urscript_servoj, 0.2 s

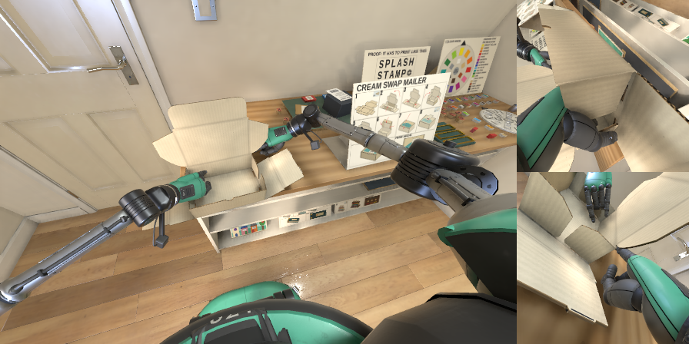R joints 65 42 -69 61 122 -61 -94, 579 -181 823, 17 22 -96, 0 97 22, 0, tips 28 80 86, 28 147 93, 5 40 64, -10 38 59, -22 38 55. L joints 32 50 -56 117 23 -38 -38, 496 98 819, 76 14 -63, -8 99 13, 23, tips 17 -25 126, 14 -91 125, 6 -34 83, -10 -37 97, -28 -89 109. Torso joints 260. Base. Head -14 45. Camera 123 -21 1308, 61 -17 -78, -24 -97 3
servoj([1.1338, 0.7266, -1.2091, 1.0692, 2.1228, -1.0724, -1.6324]) # right
rq_move(255) # right
set_thumb([0.028, 0.080, 0.086]) # right
set_index([0.028, 0.147, 0.093]) # right
set_middle([0.005, 0.040, 0.064]) # right
set_ring([-0.010, 0.038, 0.059]) # right
set_little([-0.022, 0.038, 0.055]) # right
servoj([0.5534, 0.8717, -0.9773, 2.0338, 0.4023, -0.6627, -0.6715]) # left
rq_move(195) # left
set_thumb([0.017, -0.025, 0.126]) # left
set_index([0.014, -0.091, 0.125]) # left
set_middle([0.006, -0.034, 0.083]) # left
set_ring([-0.010, -0.037, 0.097]) # left
set_little([-0.028, -0.089, 0.109]) # left
set_torso([0.260])
set_base([0.000, 0.000, 0.0000])
set_head([-0.2470, 0.7844])

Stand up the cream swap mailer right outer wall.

servoj([1.1355, 0.7239, -1.2098, 1.0683, 2.1210, -1.0731, -1.6352]) # right
set_thumb([0.027, 0.080, 0.085]) # right
set_index([0.035, 0.149, 0.088]) # right
set_little([-0.022, 0.037, 0.055]) # right
servoj([0.5372, 0.8640, -0.9759, 2.0146, 0.3655, -0.6597, -0.6623]) # left
rq_move(233) # left
set_thumb([0.017, -0.030, 0.126]) # left
set_index([0.018, -0.092, 0.125]) # left
set_middle([0.006, -0.033, 0.082]) # left
set_ring([-0.009, -0.031, 0.092]) # left
set_little([-0.028, -0.090, 0.109]) # left
set_base([0.000, 0.000, -0.0002])
set_head([-0.2480, 0.7841])
